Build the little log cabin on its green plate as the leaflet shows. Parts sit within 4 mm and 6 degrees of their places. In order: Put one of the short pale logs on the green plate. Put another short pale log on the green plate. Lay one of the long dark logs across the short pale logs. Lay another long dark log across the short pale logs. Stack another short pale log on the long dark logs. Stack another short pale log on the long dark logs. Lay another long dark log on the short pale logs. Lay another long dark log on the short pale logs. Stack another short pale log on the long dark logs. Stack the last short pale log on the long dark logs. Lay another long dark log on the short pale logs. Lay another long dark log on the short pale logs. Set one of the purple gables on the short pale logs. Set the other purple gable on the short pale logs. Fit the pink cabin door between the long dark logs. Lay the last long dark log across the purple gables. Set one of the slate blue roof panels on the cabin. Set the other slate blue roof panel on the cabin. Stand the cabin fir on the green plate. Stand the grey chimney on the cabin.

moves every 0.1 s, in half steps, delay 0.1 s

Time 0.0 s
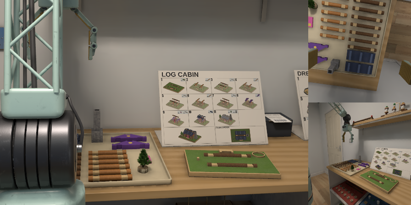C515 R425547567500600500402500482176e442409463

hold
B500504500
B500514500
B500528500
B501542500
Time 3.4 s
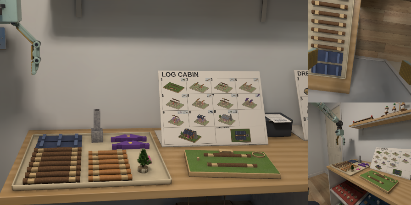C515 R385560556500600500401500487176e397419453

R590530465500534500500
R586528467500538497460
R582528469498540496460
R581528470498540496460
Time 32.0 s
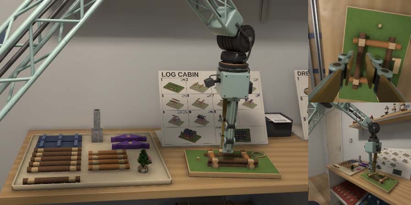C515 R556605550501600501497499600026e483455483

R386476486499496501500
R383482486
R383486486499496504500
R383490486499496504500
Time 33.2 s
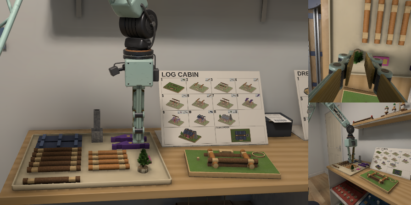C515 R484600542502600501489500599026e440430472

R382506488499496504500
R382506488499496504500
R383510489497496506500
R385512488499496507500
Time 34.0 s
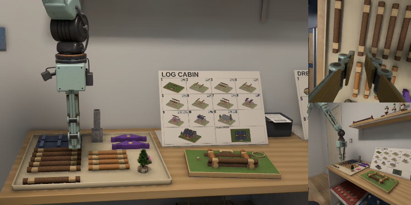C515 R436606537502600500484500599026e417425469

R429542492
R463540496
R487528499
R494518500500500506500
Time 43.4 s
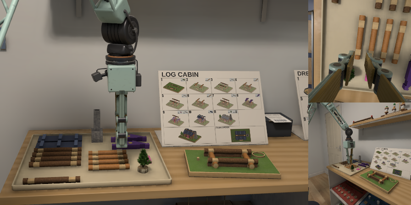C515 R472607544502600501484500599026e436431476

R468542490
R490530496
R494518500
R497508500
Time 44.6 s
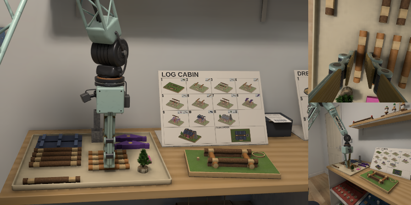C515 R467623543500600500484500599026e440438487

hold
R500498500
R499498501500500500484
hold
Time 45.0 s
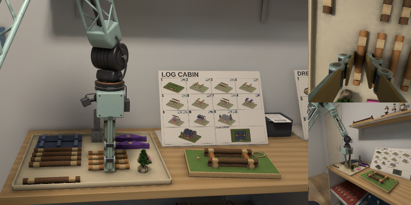C515 R467624543500600500484500599026e441439488

hold
hold
hold
hold
R500480500
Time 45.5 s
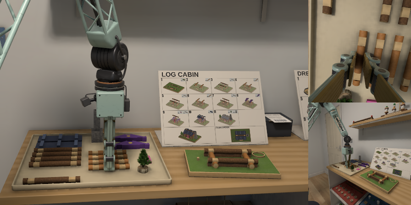C515 R467624543500600500483500599017e441439488

R503458500500498500500
R513428501500494500500
R529412507500490500500
R553408510497480500500
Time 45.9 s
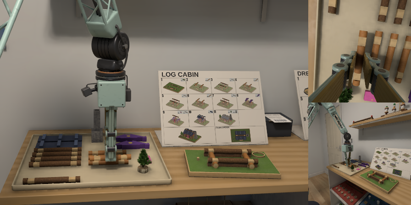C515 R470611543500600500479500598017e437433479

R577420516497472500500
R594438518497464500500
R603448520500462500500
R609462520500460497500
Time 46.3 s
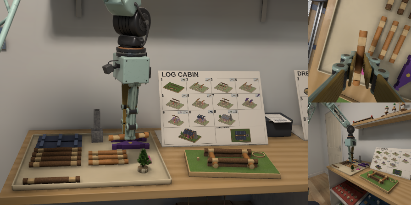C515 R487596547498600500457500590017e443432473

R612470520500460497500
R613478518501458496500
R616482518501458496500
R617490519501460496500
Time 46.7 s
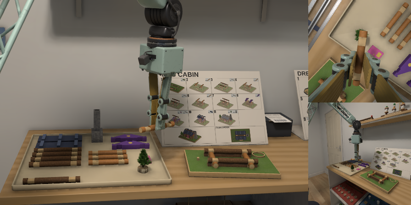C515 R510591551498600500432499573017e454436475

R617496519500460497500
R616500518500460497500
R617504519501460496500
R616510518501460496500
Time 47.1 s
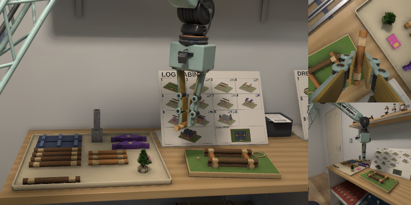C515 R534589555498600499414499551017e468445480

R616516518501458496500
R616522518501458496500
R613526518501460496500
R613536518503460494500
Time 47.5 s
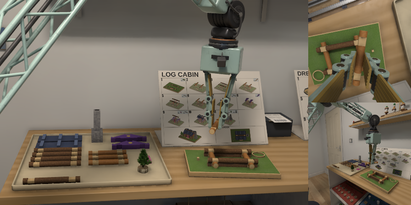C515 R557593558498600498403498524017e482457486

R609546517503462494500
R599564516503468497500
R581576514503476497500
R553572507501486496500
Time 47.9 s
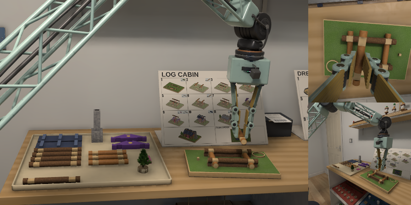C515 R577604562498600499400498500017e497473492

R524554503503494494500
R507532501503498494500
R501520501
R500510500
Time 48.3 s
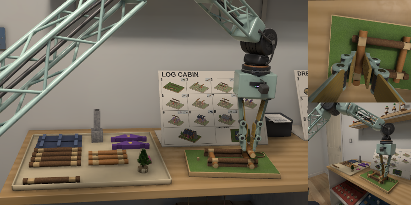C515 R581612562500600500400500498017e500476493

hold
hold
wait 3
R500508500500498500500
R500516500499498499500
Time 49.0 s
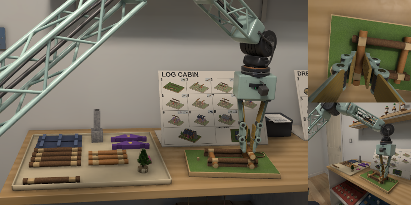C515 R581613562500600500400500498017e500477493

R501520501
R501516501
R500510500
hold
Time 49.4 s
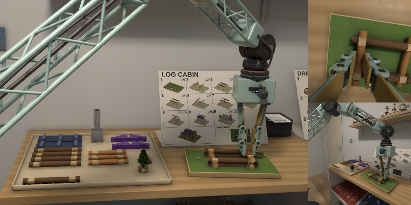C515 R581616562501600499400501497017e501478494

hold
hold
R500502500499500501510
R500502500499500501509
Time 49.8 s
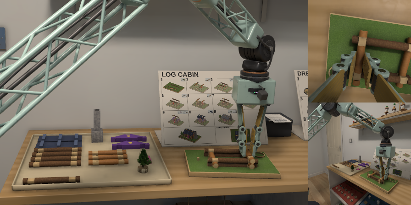C515 R581616562501600499400501497017e501478494

hold
hold
hold
hold
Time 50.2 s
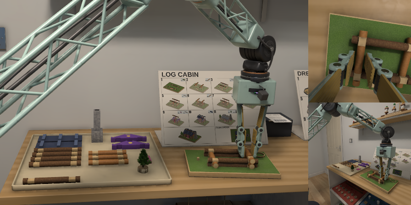C515 R581617562500600499400500497026e501478494

R500480500
R496460499
R473438497500504500500
R445434496500510500500
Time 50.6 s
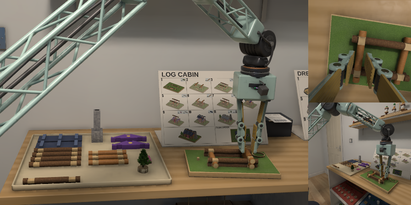C515 R579610562500600499400500498026e498474493

R417444493500520500500
R403462491500530500500
R398480491499538501500
R395484491499540501500
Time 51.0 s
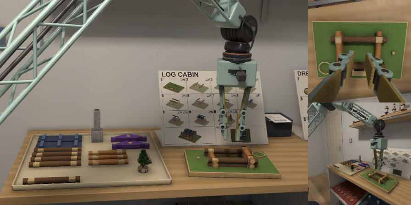C515 R560601561502600500402502517026e484460489

R398488491499540504500
R398492491499540504500
R398494491499540504500
R396498493499540504500
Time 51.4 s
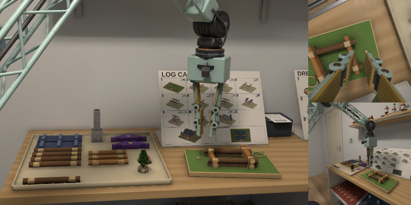C515 R539599559502600500411502545026e471450486

R398498491499540504500
R398500491499540504500
R398500491500540503500
R398502491500540503500
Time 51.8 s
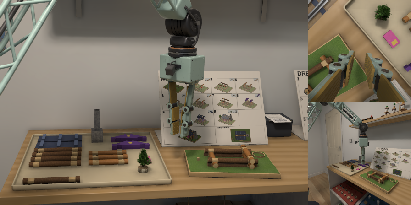C515 R517599557502600500428501569026e459442483

R398506491499540504500
R399508493499538504500
R399510493499538504500
R398510491500540503500
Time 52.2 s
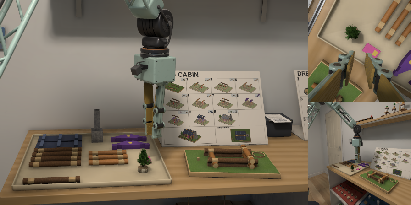C515 R496600555501600500450501587026e448437481

R398516491502540504500
R399522493502538504500
R401534494499534504500
R406544494499528504500
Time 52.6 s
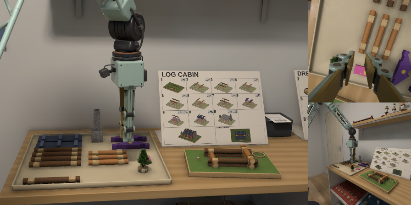C515 R475605553502600500476500597026e438434481

R435548495499516504500
R469540496500506503500
R490530499
R497516500
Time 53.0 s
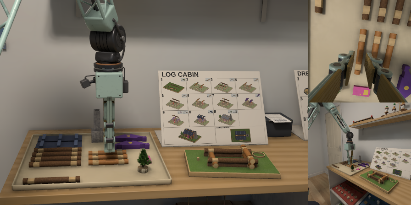C515 R466613552501600499483501599026e436436486

R499506501
R499502501500500503500
R500500500
hold
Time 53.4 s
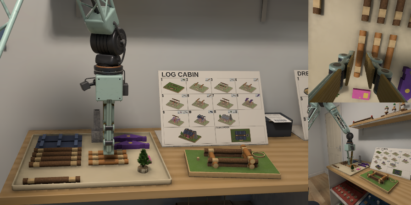C515 R465614553500600500483500599026e436436486

hold
hold
R500520500
R499540501
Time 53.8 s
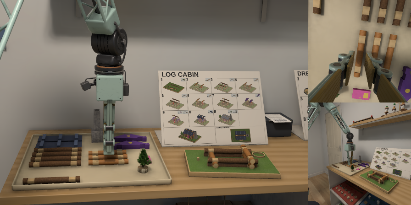C515 R465615553500600500483500599026e437437487

R499552501
R500544500
R500526497
hold
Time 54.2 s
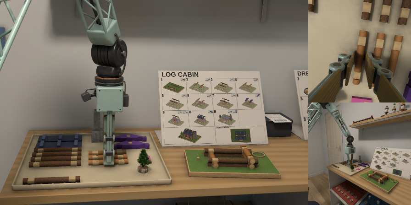C515 R465625553500600499483501599026e439441493

hold
R500498500501500499484
hold
hold
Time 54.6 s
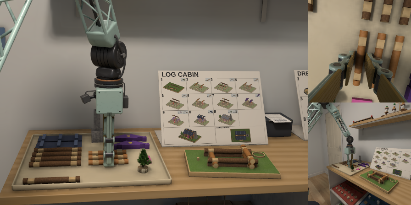C515 R465624552500600500483500599019e439441493

R500500503
hold
hold
hold
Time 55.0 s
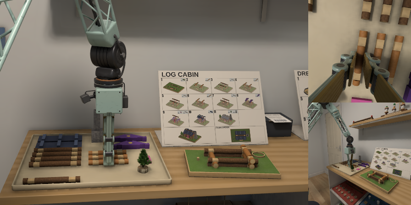C515 R465624553500600500483500599017e439441493

R500484500
R503464500
R518436500500494500500
R536426502499486501500
R555432504499474501500
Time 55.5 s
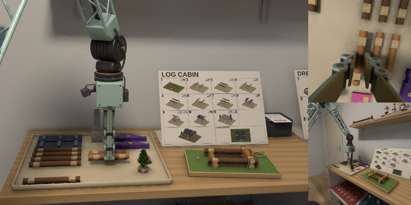C515 R468615553501600501480500598017e438436485

R568454508499466501500
R576472509499462499500
R577480507500462497500
R577484507500462497500
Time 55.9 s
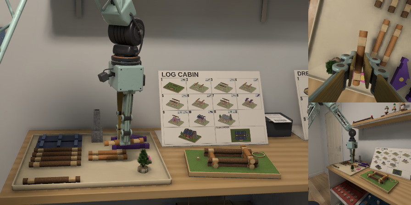C515 R481606554499600500457500590017e444436482

R577486507500462497500
R577490510500462497500
R576494509500462497500
R577494507500462497500
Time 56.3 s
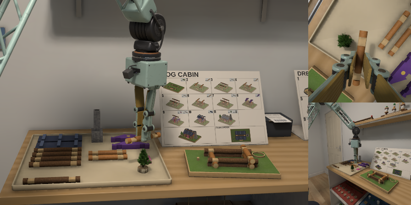C515 R497603556499600500434500575017e452439483

R575496506501464499500
R577498507503464497500
R576500509501462496500
R576500509501462496500
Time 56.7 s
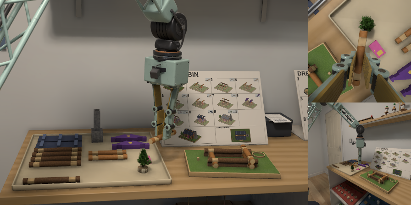C515 R513602557499600500416499554017e460443484

R576502509500462497500
R577504507501462499500
R576506509501462499500
R577510507501464496500
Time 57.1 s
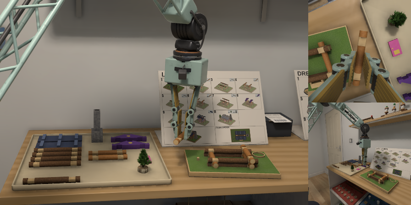C515 R529602559499600500404499529017e469449487

R577512507501464496500
R581524508501466496500
R580532510501470499500
R558540507501480499500
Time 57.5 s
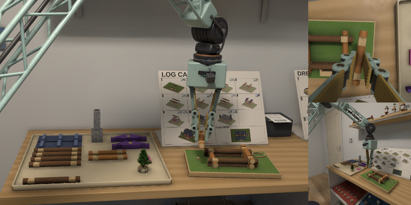C515 R546606561499600500400499503017e480458490

R530536503
R510526501503498494500
R503514500
hold
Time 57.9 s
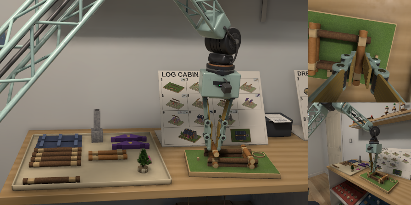C515 R552612562500600500400500496017e483461492

hold
hold
R500508500
R500516500
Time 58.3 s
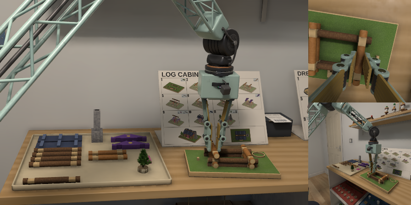C515 R552613562500600500400500496017e484461492

R500520500
R500516500
R500510500
hold
